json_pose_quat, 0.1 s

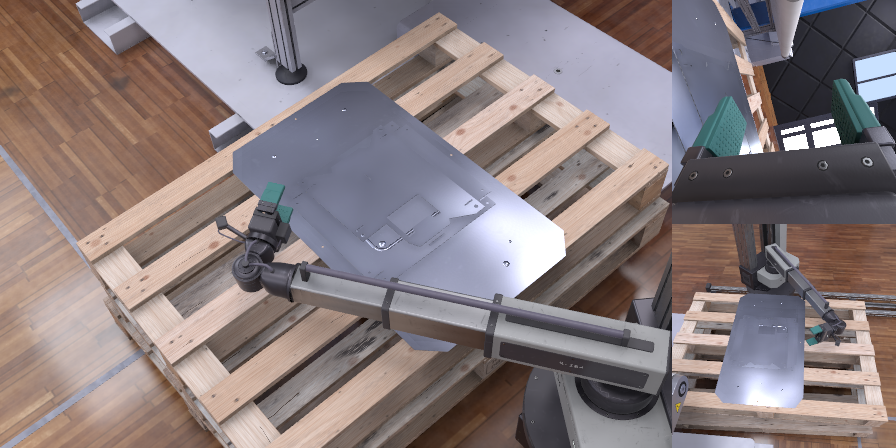R 698 -439 532, -37 -92 13, 5 13 99, 86. Base. Camera 500 749 1978, 4 -61 -79, -99 5 -9
{"arm": {"position": [0.698, -0.439, 0.532], "rotation": [0.739, 0.645, -0.127, -0.144], "gripper": 0.086}, "base": [0.000, 0.000, 0.000]}

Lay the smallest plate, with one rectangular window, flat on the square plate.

{"arm": {"position": [0.699, -0.438, 0.534], "rotation": [0.743, 0.642, -0.124, -0.145], "gripper": 0.094}}
